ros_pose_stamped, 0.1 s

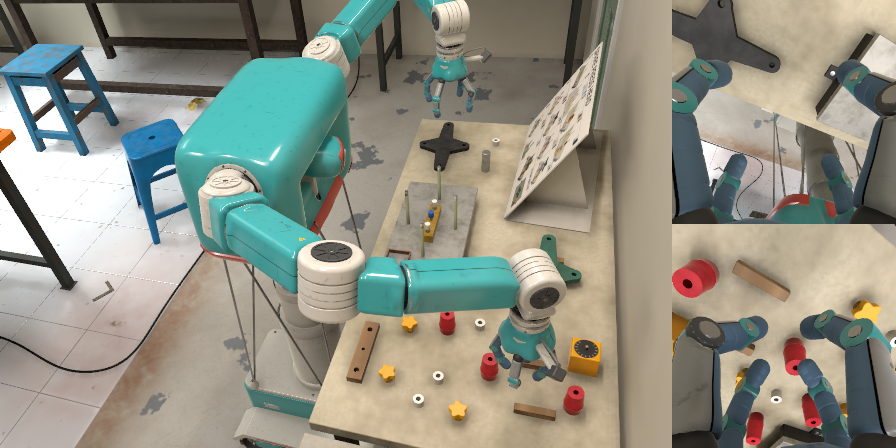R 576 -354 121, -1 -1 -100, -97 24 0, 36, tips 0 -25 123, 24 0 123, 0 24 123, -25 0 123. L 339 318 213, -1 0 -100, 95 -33 -1, 95, tips 0 54 123, 54 0 123, 0 -54 123, -54 0 123. Base. Camera 563 -966 983, -31 69 -66, 94 31 -13
right_pose: {position: {x: 0.5764, y: -0.3536, z: 0.1211}, orientation: {x: 0.618, y: -0.786, z: 0.001, w: 0.005}}
right_gripper: {position: 0.0356}
right_thumb: {thumb_x: 0.0000, thumb_y: -0.0246, thumb_z: 0.1232}
right_index: {index_x: 0.0244, index_y: 0.0000, index_z: 0.1229}
right_middle: {middle_x: 0.0000, middle_y: 0.0243, middle_z: 0.1229}
right_ring: {ring_x: -0.0249, ring_y: 0.0000, ring_z: 0.1232}
left_pose: {position: {x: 0.3392, y: 0.3179, z: 0.2127}, orientation: {x: -0.814, y: -0.581, z: 0.006, w: 0.003}}
left_gripper: {position: 0.0948}
left_thumb: {thumb_x: 0.0000, thumb_y: 0.0545, thumb_z: 0.1233}
left_index: {index_x: 0.0537, index_y: 0.0000, index_z: 0.1234}
left_middle: {middle_x: 0.0000, middle_y: -0.0537, middle_z: 0.1234}
left_ring: {ring_x: -0.0537, ring_y: 0.0000, ring_z: 0.1234}
base: {forward: 0.0000, left: 0.0000, turn_left: 0.000}

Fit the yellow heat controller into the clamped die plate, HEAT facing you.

right_pose: {position: {x: 0.5764, y: -0.3517, z: 0.1220}, orientation: {x: 0.619, y: -0.786, z: 0.001, w: 0.005}}
right_thumb: {thumb_x: 0.0000, thumb_y: -0.0247, thumb_z: 0.1228}
right_index: {index_x: 0.0253, index_y: 0.0000, index_z: 0.1231}
right_middle: {middle_x: 0.0000, middle_y: 0.0244, middle_z: 0.1229}
right_ring: {ring_x: -0.0253, ring_y: 0.0000, ring_z: 0.1236}
left_pose: {position: {x: 0.3379, y: 0.3194, z: 0.2130}, orientation: {x: -0.814, y: -0.581, z: 0.006, w: 0.003}}
left_gripper: {position: 0.0952}
left_thumb: {thumb_x: 0.0000, thumb_y: 0.0546, thumb_z: 0.1233}
left_index: {index_x: 0.0541, index_y: 0.0000, index_z: 0.1234}
left_middle: {middle_x: 0.0000, middle_y: -0.0540, middle_z: 0.1234}
left_ring: {ring_x: -0.0541, ring_y: 0.0000, ring_z: 0.1234}
base: {forward: -0.0008, left: -0.0044, turn_left: 0.094}
